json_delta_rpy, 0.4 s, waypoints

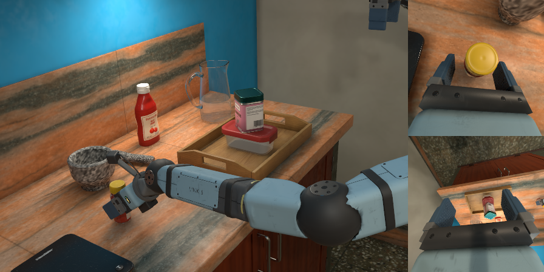R 433 12 418, 0 0 -100, 0 100 0, 94. L 867 545 54, 78 4 -62, 5 -100 0, 78. Camera 128 1176 647, 55 -73 -41, -81 -58 -6

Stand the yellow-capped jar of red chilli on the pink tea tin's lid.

{"right": {"position": {"x": -0.3, "y": 0.0, "z": 0.2}}, "left": {"position": {"x": 5.2, "y": 0.5, "z": -3.6}, "rotation": {"roll": 0.1, "pitch": -0.2, "yaw": 0.0}, "grip": 0.24}}
